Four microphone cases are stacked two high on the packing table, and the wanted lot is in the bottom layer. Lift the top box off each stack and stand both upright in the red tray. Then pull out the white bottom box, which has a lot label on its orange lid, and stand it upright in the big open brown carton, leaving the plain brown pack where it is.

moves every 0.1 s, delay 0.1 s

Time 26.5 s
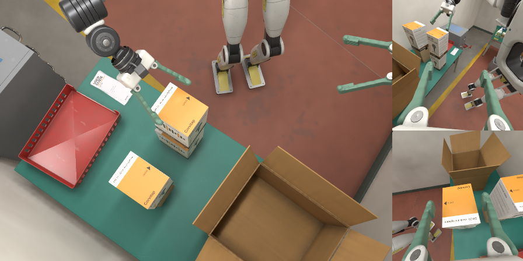C579 R492740320565563457445500417124e408681422 L601718341414548517518497598124e714695387

R514512492
R516516490
R515517490
R512516491
R509514494
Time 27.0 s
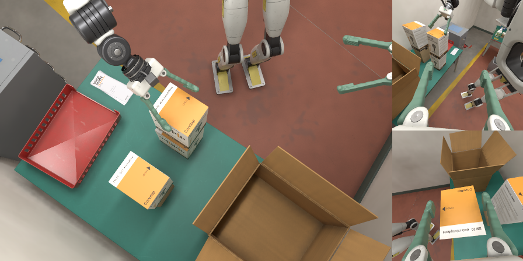C579 R499747316565563457445500417124e409685412 L601718341414548517518497598124e714695387

R506514497
R503514498
R501512499
R500510500
hold
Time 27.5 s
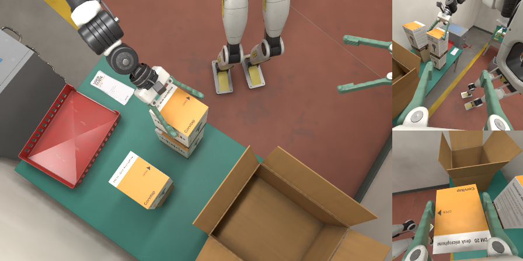C579 R501754314565563457445500417124e410687409 L601718341414548517518497598124e714695387

R500502500
hold
R500500500500500500491
hold
hold
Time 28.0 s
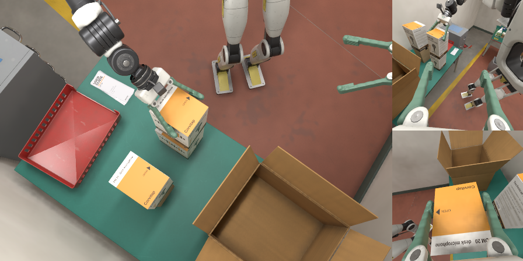C579 R501756314565563457445500417121e410687409 L601718341414548517518497598124e714695387

hold
hold
hold
R500497501
R500492502
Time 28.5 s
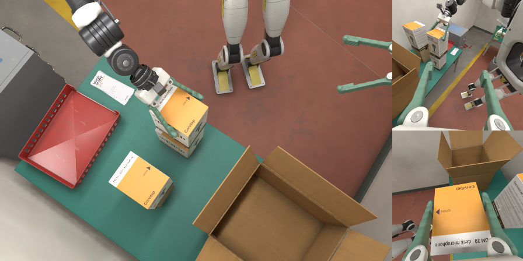C579 R501755314565563457445500417120e410687409 L601718341414548517518497598124e714695387

R501485503
R501479505
R500480506
hold
hold
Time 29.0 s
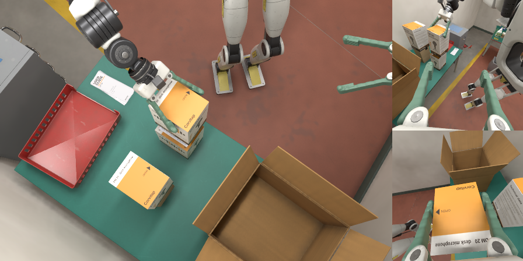C579 R501748316565563457445500417120e409685412 L602718341414548517518497598124e714695387

hold
hold
R492490502500503500500
R481482504500506500500
R466483506500511501500e497491533
